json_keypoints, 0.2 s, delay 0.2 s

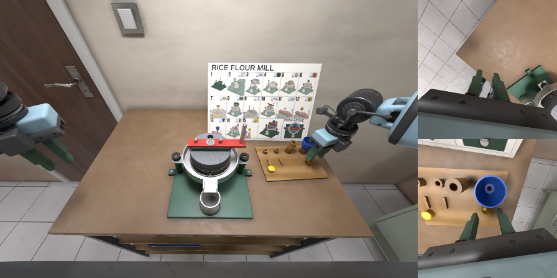R 498 -374 54, 0 0 -100, 33 -95 0, 40. L 372 334 202, 0 1 -100, 52 -86 0, 24. Base. Head 0 47. Camera 182 0 478, 68 0 -73, 0 -100 0
{"right": {"points": [497.5, -374.2, 173.7, 487.8, -345.5, 53.7, 507.5, -402.6, 53.7]}, "left": {"points": [372.2, 333.7, 321.9, 383.7, 315.4, 201.8, 360.9, 353.3, 202.0]}, "base": [0.0, 0.0, 0.000], "head": [0.000, 0.819]}

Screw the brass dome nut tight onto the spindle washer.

{"right": {"points": [497.9, -374.0, 148.9, 488.7, -345.3, 28.9, 508.3, -402.5, 28.9]}, "left": {"points": [372.2, 334.0, 321.8, 383.7, 315.7, 201.7, 360.9, 353.5, 201.9]}, "head": [-0.001, 0.816]}
